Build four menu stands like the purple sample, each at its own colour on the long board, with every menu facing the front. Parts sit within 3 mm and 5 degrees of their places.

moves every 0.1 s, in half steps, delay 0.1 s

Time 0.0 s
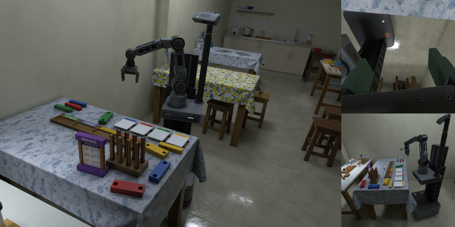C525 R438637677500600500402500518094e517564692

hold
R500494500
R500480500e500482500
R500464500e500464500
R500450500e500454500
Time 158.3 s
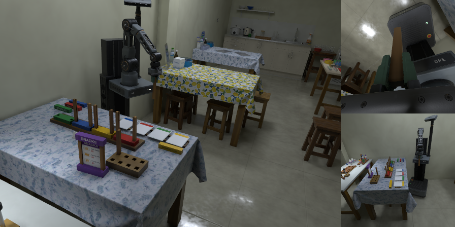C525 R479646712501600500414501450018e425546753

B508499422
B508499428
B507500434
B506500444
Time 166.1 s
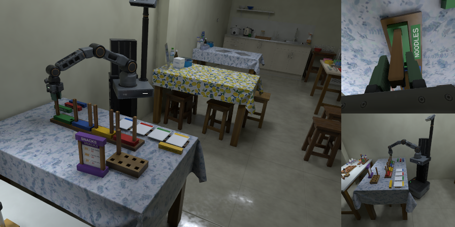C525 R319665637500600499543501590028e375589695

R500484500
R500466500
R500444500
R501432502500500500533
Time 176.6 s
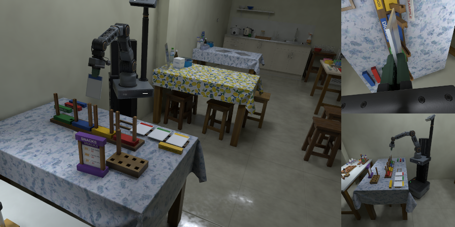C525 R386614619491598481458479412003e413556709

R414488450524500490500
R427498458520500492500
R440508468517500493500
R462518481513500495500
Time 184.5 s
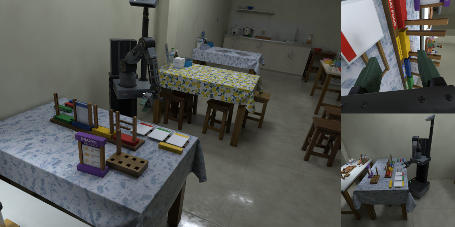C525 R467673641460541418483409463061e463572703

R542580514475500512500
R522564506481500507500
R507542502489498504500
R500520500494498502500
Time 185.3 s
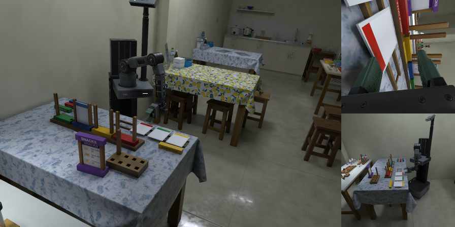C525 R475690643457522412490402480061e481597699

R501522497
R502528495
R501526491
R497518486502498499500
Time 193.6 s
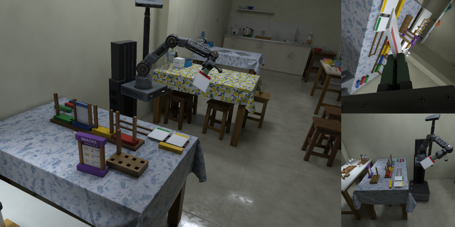C525 R571616685463556426533433433003e510567734

B500500424
B500500426
B500500430
B500500440
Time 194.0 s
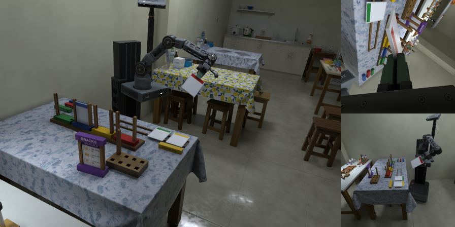C525 R555616658448556436517433428003e505567720

R500498502 B501500452
B501500466
B500500482
R502500504 B500500492
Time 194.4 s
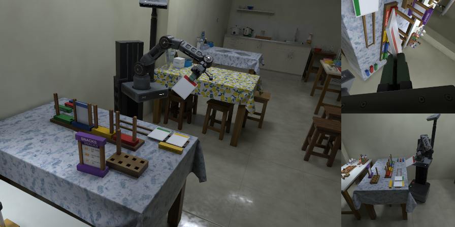C525 R542616645440556443508433426003e500567711

B501500493
B503500484
B504500472
B506500461
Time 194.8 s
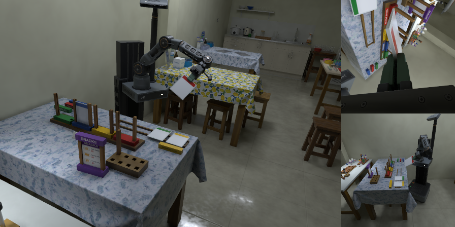C525 R540616642438556445506433426003e499567710

R498498498 B507500452
B508500445
R498500498 B509500439
B510499433
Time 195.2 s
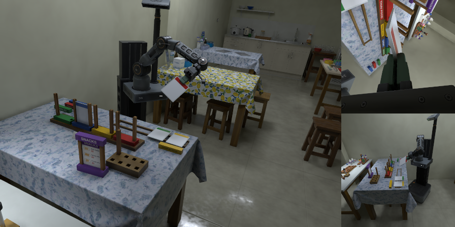C525 R522616625430556456493433426003e494567698

R499500498 B511499425
B511499420
B512499418
B512499416
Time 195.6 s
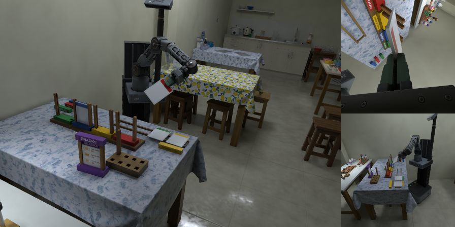C525 R495616606422556473477433429003e484567684

B513499414
B513499414
B513499414
B512499416
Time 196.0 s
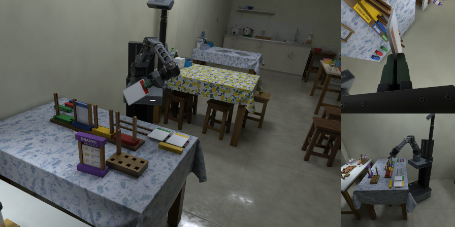C525 R466616595418556490462433436003e473567674

B511499420
B511499425
B511499430
B510499438
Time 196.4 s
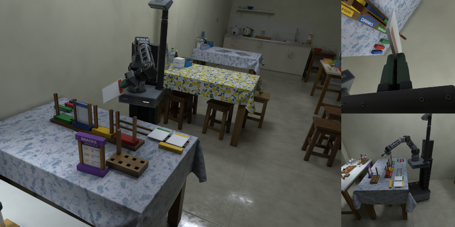C525 R433616590418556509449433446003e458567665

B508499445
B507499452
B506500460
R502500501 B505500470
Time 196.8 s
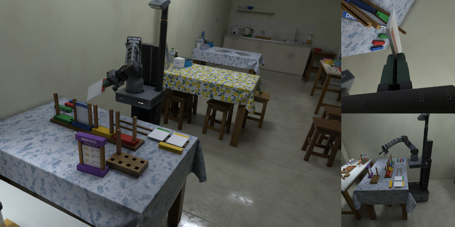C525 R410616591420556522441433455003e446567661

B503500480
B501500489
R503498499
hold
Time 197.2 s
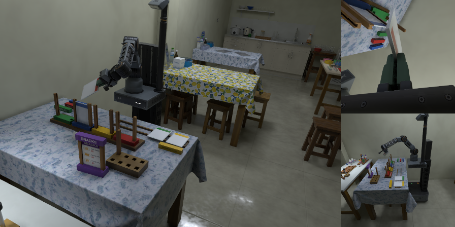C525 R403616592421556526439433458003e441567660

hold
hold
hold
E509502
E533509
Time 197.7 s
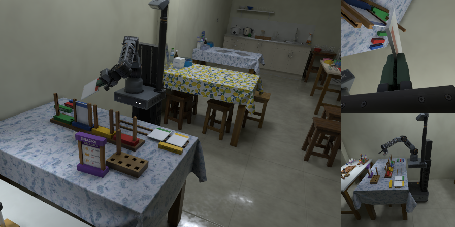C525 R403616592421556526439433458003e441567660

E566518
E594525
E605528
E593525
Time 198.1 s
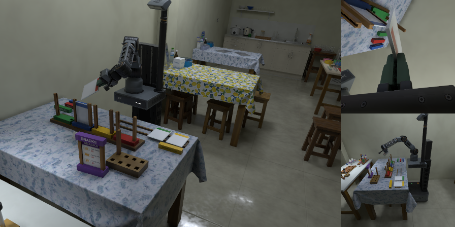C525 R403616592421556526439433458003e441567660

E563517
hold
hold
hold
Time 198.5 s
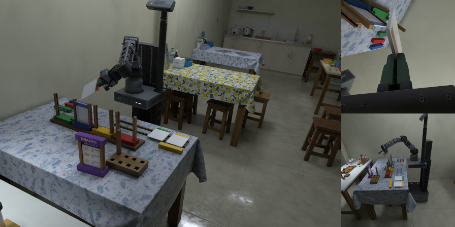C525 R403616592421556526439433458003e441567660

hold
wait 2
R508500497501496494500
R517498493502492489500
R529496486501484482500
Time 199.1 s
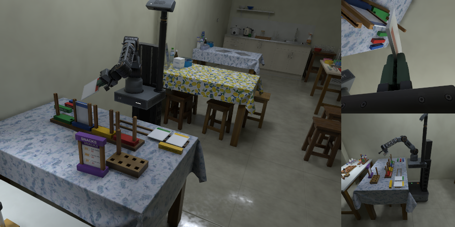C525 R404616591422557525438434457003e441567660

R538496480503480473500
R544496478502478469500
R546496479501476467500
R546496479504476468500
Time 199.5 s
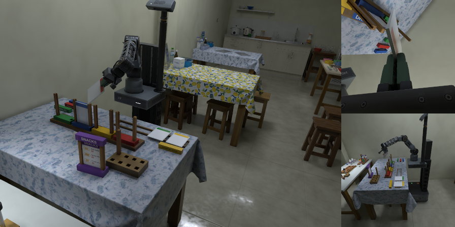C525 R411615588430570517434446447003e442565662

R546496479504476468500
R545498480502476469500
R546498482502476469500
R546498482502476469500
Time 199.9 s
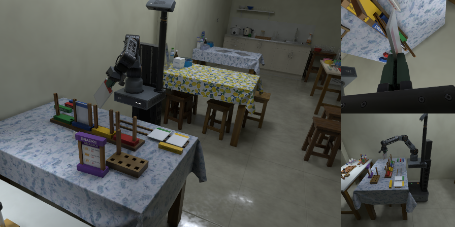C525 R421614583446584507434463435003e443564663

R546498479504476468500
R546498479504476468500
R548498480504476468500
R548500480504478468500
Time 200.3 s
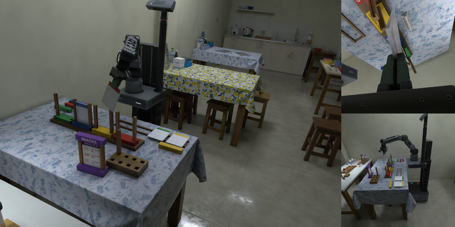C525 R431614579467594501440480423003e443565662

R548502480502478469500
R544504483502478469500
R539508486502478472500
R527508490502484479500
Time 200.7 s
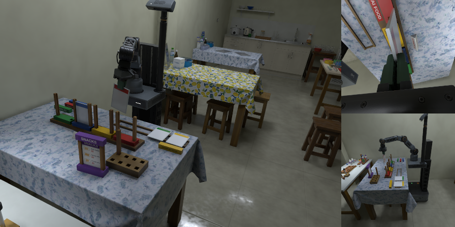C525 R441614575489599500451494413003e442567659

R515510494501492487500
R506506498501496494500
hold
R500498500500500500500
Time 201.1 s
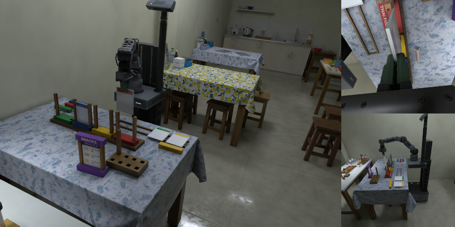C525 R445616574500600500458500409003e442569658

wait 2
R498500501
R504500505501500502500
R510500510503500508500
R518500511505500514500
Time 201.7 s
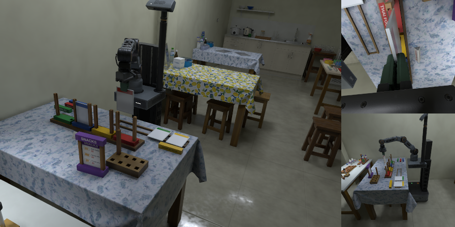C525 R445616574499600500458500409003e442569658

R523502508506500515500
R517508503507500513500
R506512501
R501516502
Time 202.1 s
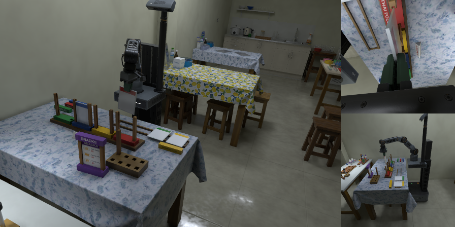C525 R449617575490599504458500409003e445570657

R498516501
R500516500
R502510499499500498500
R498508501496500495500
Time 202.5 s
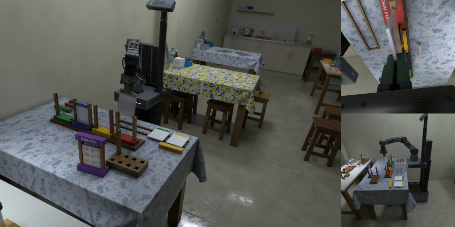C525 R449620576489599505458500409003e446570657

R491508504495500489500
R485514506495500486500
R481518509495500486500
R486516508495500489500
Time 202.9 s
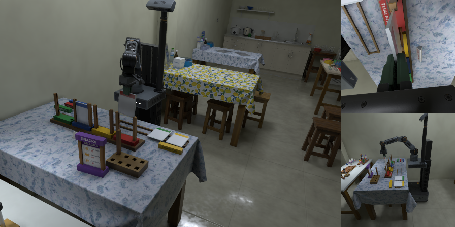C525 R448623576496600502458500409003e444568659

hold
R498502501
hold
hold
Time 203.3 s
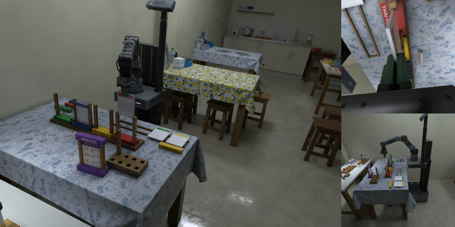C525 R446625577500600500458500409003e442566661

R500518500
R500540500
R500568500
R500588500
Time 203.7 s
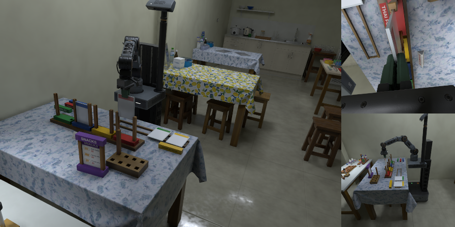C525 R446629577500600500458500409003e442567660

R500598503
R501600502
R500590500
R500574500
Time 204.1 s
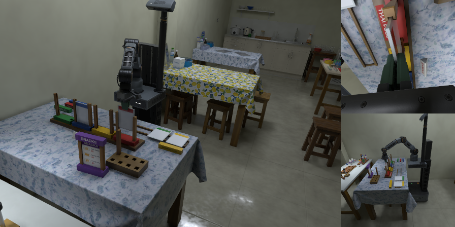C525 R446649577500600500458500409003e442570656

R498554501
R498536501
R500518500
hold
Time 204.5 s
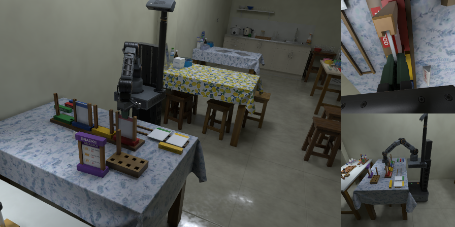C525 R446661577500600500458500409003e442574653

hold
R500504500500500500515
R500502500
hold
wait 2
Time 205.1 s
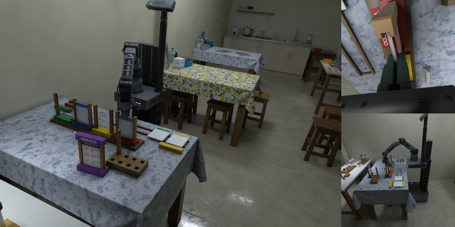C525 R446661577500600500457500409003e442574653

hold
hold
hold
hold
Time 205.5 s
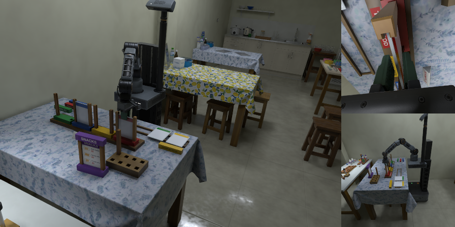C525 R446662577500600500457500409018e442575653

R500496500
R500484500
R500468500500500500532
R498448501
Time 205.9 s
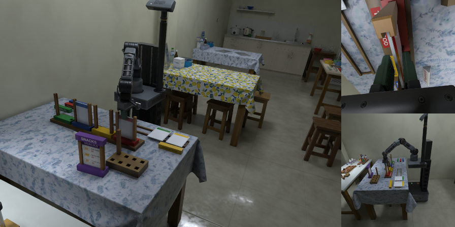C525 R446660577500600500457500409018e442574653

R495436506
R481438521
R464452539
R442466559
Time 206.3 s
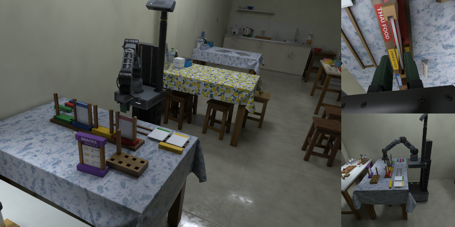C525 R445649579500600499458499409027e442569658

R430480573502498499500
R422494584
R421504585
R422512584
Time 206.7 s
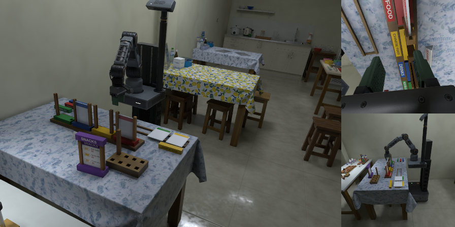C525 R431644593501600500458500409050e436559670

R421514582
R422518584
R422520584500498500500
R422524584
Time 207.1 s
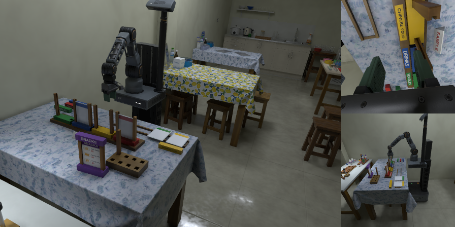C525 R414647610501600500458500409050e432554681

R423524581
R421526582
R423526581501498502500
R423528581
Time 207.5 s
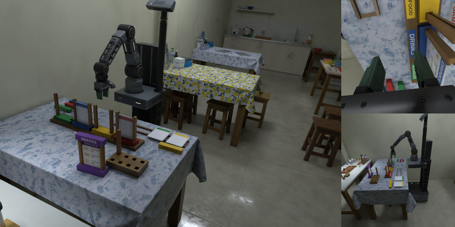C525 R398652628501600499459500409050e428551688

R423528581
R422530584
R423530581
R423532581
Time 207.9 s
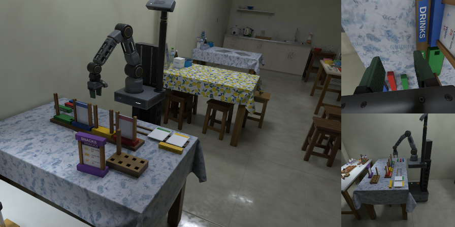C525 R382658645501600499460500408050e422551692

R423532581501498502500
R421532582
R423532581
R423532581
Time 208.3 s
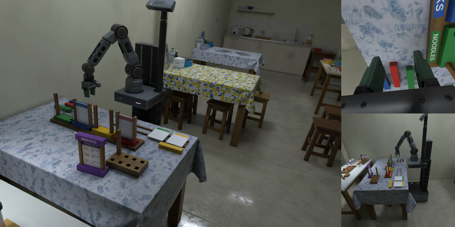C525 R366664662500600499461500408050e414553695

R423532581
R421534582500498500500
R422534579
R420534580
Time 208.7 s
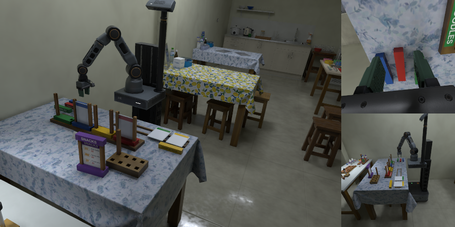C525 R351671679500600499461500408050e402558699

R421536582
R424536580
R425538577
R428540574501498502500
